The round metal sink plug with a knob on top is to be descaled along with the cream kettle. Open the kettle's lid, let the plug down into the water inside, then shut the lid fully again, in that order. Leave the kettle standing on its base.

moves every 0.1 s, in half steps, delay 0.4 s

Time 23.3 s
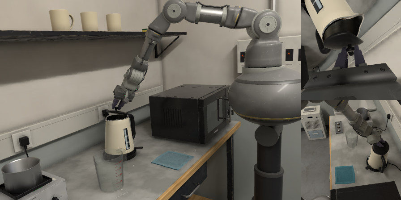C511 R452574570449574544416467457023e532466524

R495524494524498477500
R496522496526500480500
R496522496527500482500
R496520497523500484500
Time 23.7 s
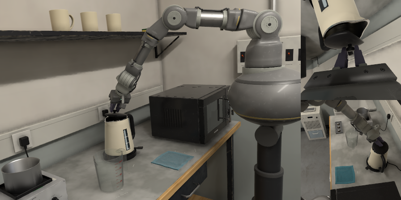C511 R450576567459573554413487451023e531473524

hold
hold
hold
hold
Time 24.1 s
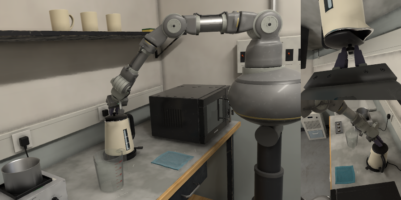C511 R449579566466570563413502451023e530480523

hold
R498508501489498505500
R501504502481498512521
R501502502481498512500
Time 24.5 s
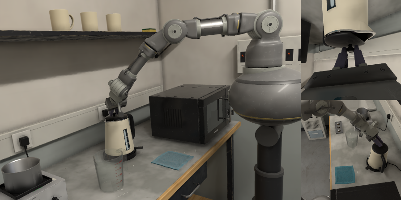C511 R449579566469566568413510452023e530485522

hold
R500500500493500504500
hold
hold
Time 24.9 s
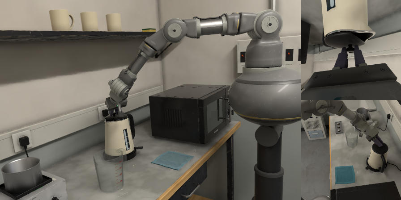C511 R449579566467568565413505451023e530481523

R502496499
R506486490
R513472478
R525450461500494500500
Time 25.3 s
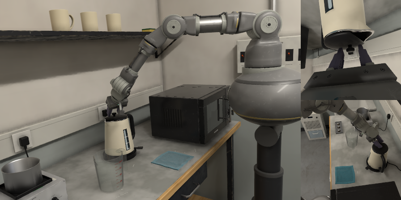C511 R449579566465570562413501450044e530480524

R538430446500488500500
R552412438500476500500e530372434
R561402434500468500500
R565402438500462500500
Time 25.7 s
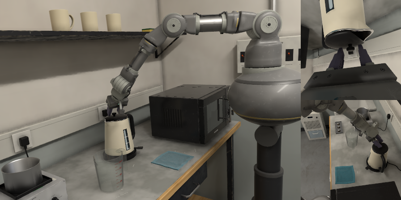C511 R450577565465570562413501450044e531475522

R565408443499464498500
R556426454499470498500
R543446465499478498500
R528468479499486498500
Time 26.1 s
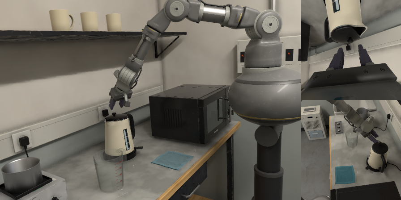C511 R457564556457570557420500440044e536455511

hold
hold
R502498499
hold
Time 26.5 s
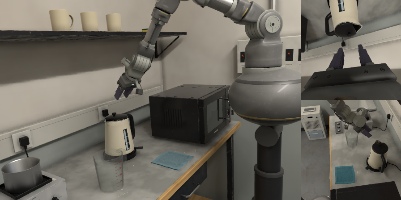C511 R465553548449570549431500428044e543442506

hold
hold
hold
hold
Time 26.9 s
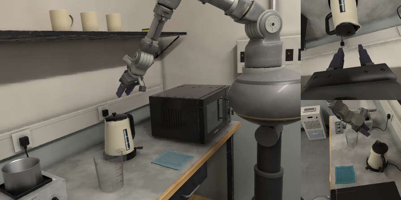C511 R466552548448571548433501426044e543441506

hold
hold
hold
hold
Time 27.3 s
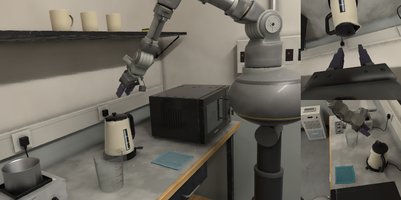C511 R466552548448571548433501426044e543441506

hold
hold
hold
hold
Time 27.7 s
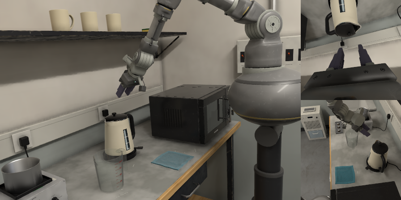C511 R466552548448571548433501426044e543441506

hold
hold
hold
hold
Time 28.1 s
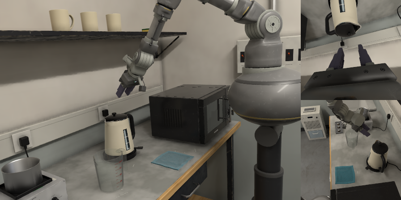C511 R466552548448571548433501426044e543441506

done
